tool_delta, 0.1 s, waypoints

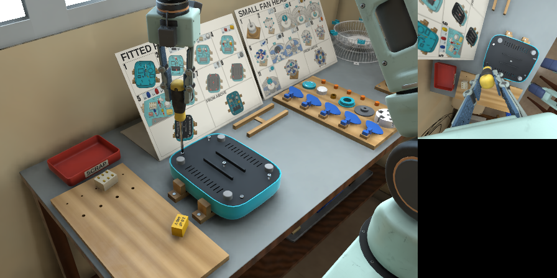R -74 447 786, 0 100 1, 97 0 -24, 31. Base. Camera 1469, -1 59 81, 100 1 0

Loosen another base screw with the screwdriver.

R502501501500500393491 B500500500
